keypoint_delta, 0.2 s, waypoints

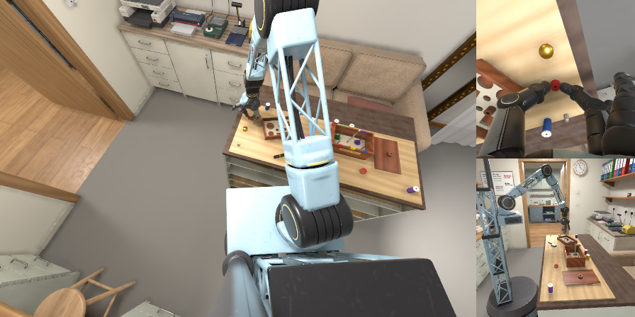R 71 881 710, 0 100 1, -73 -1 68, 15, tips 0 -21 176, 30 111 168, 0 18 178, -30 111 168. Camera 952, 0 90 43, 100 0 0

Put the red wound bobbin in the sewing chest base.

R558479479488500509510500490t500504499i500500500m500494498r500500500
